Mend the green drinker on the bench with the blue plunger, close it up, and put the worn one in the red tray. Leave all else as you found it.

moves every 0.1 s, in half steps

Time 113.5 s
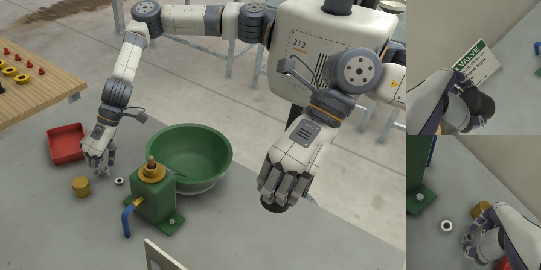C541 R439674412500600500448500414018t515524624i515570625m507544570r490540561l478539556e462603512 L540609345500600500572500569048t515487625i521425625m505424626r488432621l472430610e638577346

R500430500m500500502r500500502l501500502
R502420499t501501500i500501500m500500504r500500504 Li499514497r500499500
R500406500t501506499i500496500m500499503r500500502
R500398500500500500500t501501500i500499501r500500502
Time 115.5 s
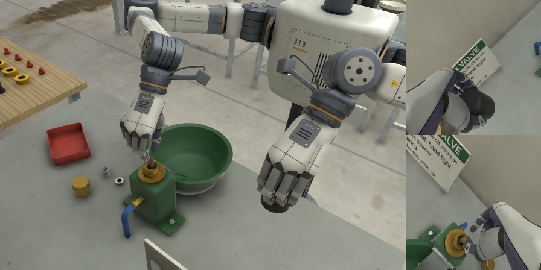C541 R478627382500600500463500407011t515529624i516565625m507544574r490540566l479539560e461589484 L540609345500600500572500569048t515487625i521425625m504424626r487432622l472430610e638577346

R500524500r499500500
R500512500i500498501m500500501r500500501
Rt499503500i500495500
Rt500504500i501495500r501500500l501500500
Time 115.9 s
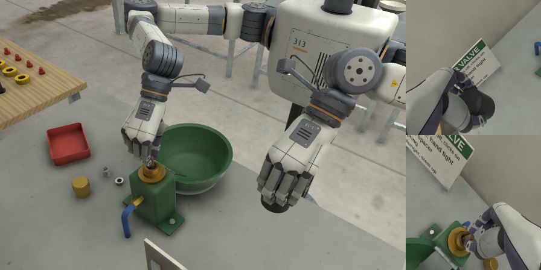C541 R478632382500600500463500407005t515533624i516561626m506544574r490540566l478539559e461590484 L540609345500600500572500569048t515487625i521425625m504424626r487432622l472430610e639577346

Rt500505500i501494500
Rt500502499i500497499
Rt501507498i501492497m500500498r500500498l500500499
Rt501512496i502487495m500500497r500500497l500500497
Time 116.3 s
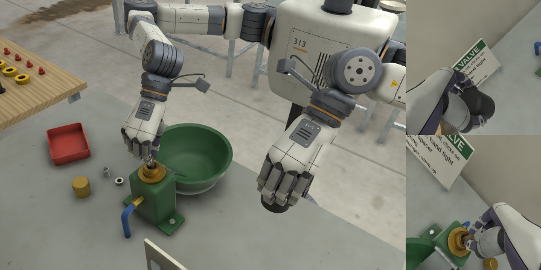C541 R478632382500600500463500407002t515534624i516557626m506544574r490540566l479539559e461590484 L540609345500600500572500569048t515487625i521425625m504424626r487432622l472430610e639577346

R498492501t502514495i503486495l501500497
R498470501500506500500t502515495m500500497r500500497
R496446501500512500500i502486495m500500497r500500497l501501497e503472495
R492438507500514500500m500500497e503466501
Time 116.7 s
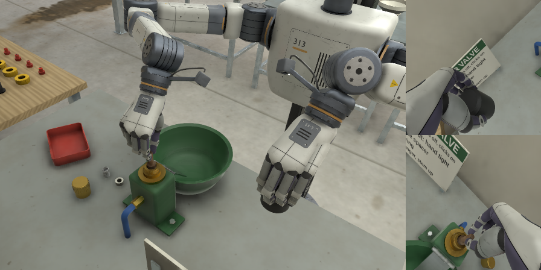C541 R478628382500600500461500408000t515536624i517557626m506544571r491540563l480539556e461588484 L540609345500600500572500569048t515487625i521425625m504424626r487432622l472430610e639577346

R480446517500512500500m500500497r500500497
R459470534500510500500m500500497r500500497l500500498
R438492550500508500500t501513496i502487495m500500497l500500498
R423506561500506500500t501509498i501491497m500500497r499501497
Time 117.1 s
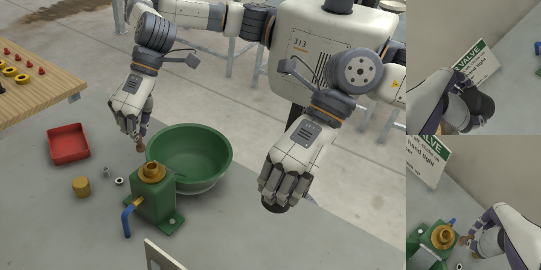C541 R470619389500600500452500412000t515535624i516557626m507544567r491540559l479540553e461585490 L540609345500600500572500569048t515487625i521425625m504424626r487432622l472430610e639577346

R419510566500504500500t501506498i501494498m500500497l500501499
R417510567500504500500r499502499
R417510567501506502500m500500499l500501500e506510570
R417510567501506502500m500500501e509506566
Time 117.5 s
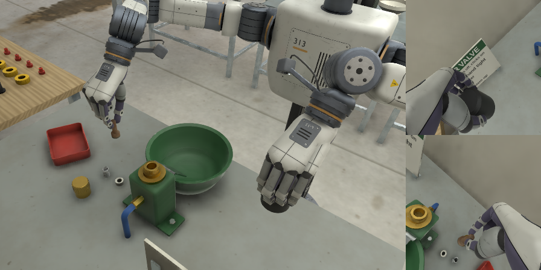C541 R452621402500600500449500414001t515535624i516557626m507544564r490542557l479541552e461589505 L540609345500600500572500569048t515487625i521425625m504424626r487432622l472430610e639576346

R415510568500506500500e510506558
R417510567
R415508568500504500500
R417510567501506502500t501508498i501492497
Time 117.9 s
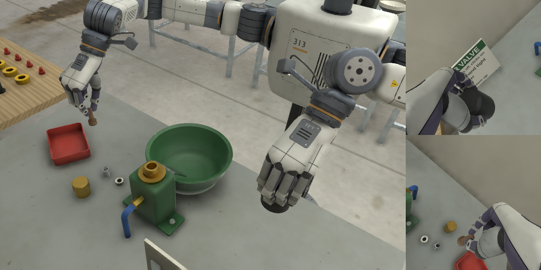C541 R434623416500600500447500416001t515535624i516557626m507544565r490542557l479541552e463591517 L540609345500600500572500569048t515487625i521425625m504424626r487432622l472430610e639577346

R417512567500506500500m500500499
R419516566500506500500t501509498i501491497r500501499
R420522564500508500500t501510497l500501499
R421538561501510502500i501490497m500501499
